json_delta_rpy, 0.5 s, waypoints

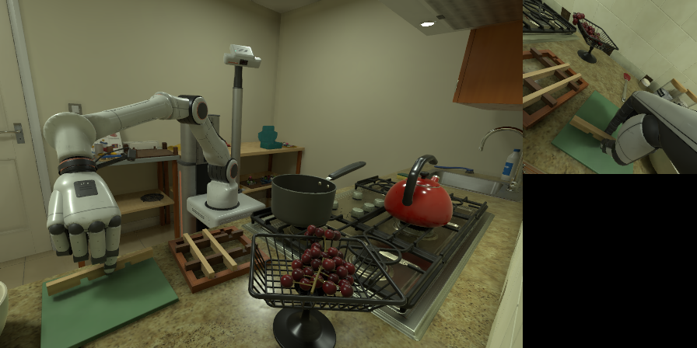R 482 -554 960, 0 0 -100, 100 -1 0, 0, tips 21 52 176, 23 80 178, 9 62 93, -14 58 82, -30 58 74. Base. Camera 1023 -616 1296, -72 64 -26, 65 75 6

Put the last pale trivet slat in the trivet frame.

{"arm": {"position": {"x": 8.9, "y": 37.9, "z": 44.3}, "rotation": {"roll": -0.4, "pitch": 0.0, "yaw": -13.8}, "thumb": {"thumb_x": 2.0, "thumb_y": 18.6, "thumb_z": -6.5}, "index": {"index_x": 3.0, "index_y": -18.1, "index_z": -6.7}, "middle": {"middle_x": 0.0, "middle_y": 2.4, "middle_z": -3.9}, "ring": {"ring_x": -1.0, "ring_y": 2.0, "ring_z": -2.0}, "little": {"little_x": 0.2, "little_y": 0.6, "little_z": -1.5}}, "base": {"forward": -0.2, "left": 0.0, "turn_left": 0.0}}
